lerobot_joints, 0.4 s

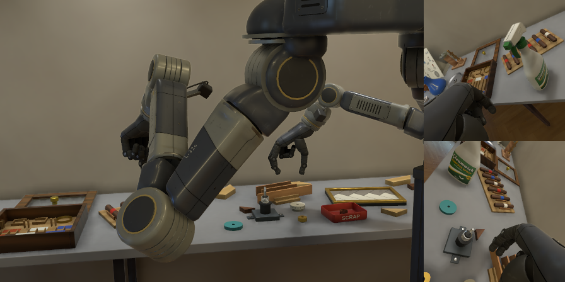R joints 66 52 -78 99 63 -69 -17, 494 -223 126, 0 0 -100, 78 63 0, 51, tips 15 14 125, 24 79 125, 7 80 126, -10 40 66, -21 39 60. L joints 67 47 -61 125 40 -100 26, 428 259 225, 0 0 -100, -100 0 0, 31, tips 15 -15 124, 15 -78 125, 7 -44 74, -10 -40 66, -21 -39 60. Torso joints 564. Base. Camera -469 762 487, 79 -58 -20, -60 -80 -3
{"right_j1.pos": 66.4, "right_j2.pos": 51.9, "right_j3.pos": -77.7, "right_j4.pos": 98.7, "right_j5.pos": 62.8, "right_j6.pos": -69.4, "right_j7.pos": -16.5, "right_grip.pos": 53, "right_thumb_x.pos": 14.7, "right_thumb_y.pos": 13.7, "right_thumb_z.pos": 124.7, "right_index_x.pos": 23.8, "right_index_y.pos": 79.1, "right_index_z.pos": 125.4, "right_middle_x.pos": 6.8, "right_middle_y.pos": 79.8, "right_middle_z.pos": 125.9, "right_ring_x.pos": -9.6, "right_ring_y.pos": 40.2, "right_ring_z.pos": 65.8, "right_little_x.pos": -21.5, "right_little_y.pos": 38.6, "right_little_z.pos": 59.8, "left_j1.pos": 66.6, "left_j2.pos": 46.9, "left_j3.pos": -61.4, "left_j4.pos": 125.2, "left_j5.pos": 40.1, "left_j6.pos": -100.4, "left_j7.pos": 25.8, "left_grip.pos": 32, "left_thumb_x.pos": 15.0, "left_thumb_y.pos": -15.0, "left_thumb_z.pos": 123.9, "left_index_x.pos": 14.9, "left_index_y.pos": -77.8, "left_index_z.pos": 125.1, "left_middle_x.pos": 6.5, "left_middle_y.pos": -43.6, "left_middle_z.pos": 73.9, "left_ring_x.pos": -10.0, "left_ring_y.pos": -39.8, "left_ring_z.pos": 66.0, "left_little_x.pos": -21.5, "left_little_y.pos": -39.4, "left_little_z.pos": 59.6, "t1.pos": 563.8, "forward.pos": 0.0, "left.pos": 0.0, "turn_left.pos": 0.0}

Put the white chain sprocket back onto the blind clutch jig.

{"right_j1.pos": 69.9, "right_j2.pos": 49.0, "right_j3.pos": -81.1, "right_j4.pos": 87.9, "right_j5.pos": 71.7, "right_j6.pos": -66.1, "right_j7.pos": -40.6, "right_grip.pos": 53, "right_thumb_x.pos": 14.9, "right_thumb_y.pos": 13.6, "right_thumb_z.pos": 124.6, "right_index_x.pos": 23.7, "right_index_y.pos": 79.2, "right_index_z.pos": 125.3, "right_middle_x.pos": 6.7, "right_middle_y.pos": 79.9, "right_middle_z.pos": 125.8, "right_ring_x.pos": -9.7, "right_ring_y.pos": 40.4, "right_ring_z.pos": 65.7, "right_little_x.pos": -21.0, "right_little_y.pos": 39.5, "right_little_z.pos": 59.6, "left_j1.pos": 66.7, "left_j2.pos": 46.8, "left_j3.pos": -61.6, "left_j4.pos": 125.2, "left_j5.pos": 39.9, "left_j6.pos": -100.3, "left_j7.pos": 25.7, "left_grip.pos": 32, "left_thumb_x.pos": 15.0, "left_thumb_y.pos": -14.4, "left_thumb_z.pos": 123.9, "left_index_x.pos": 14.9, "left_index_y.pos": -78.1, "left_index_z.pos": 125.0, "left_middle_x.pos": 6.5, "left_middle_y.pos": -43.6, "left_middle_z.pos": 74.0, "left_ring_x.pos": -10.0, "left_ring_y.pos": -39.9, "left_ring_z.pos": 66.1, "left_little_x.pos": -21.3, "left_little_y.pos": -39.5, "left_little_z.pos": 59.3, "t1.pos": 564.5, "forward.pos": -0.2, "left.pos": 0.0, "turn_left.pos": 0.0}
